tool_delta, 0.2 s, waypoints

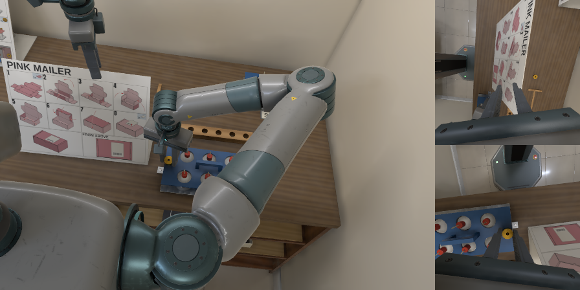R -52 872 497, 0 100 0, -95 0 33, 29. L -251 628 621, 0 100 0, -20 0 98, 30. Base. Camera 950, 10 84 54, 99 -12 0

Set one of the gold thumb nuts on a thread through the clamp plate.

R500500507500500500490 L500500500 B500500500
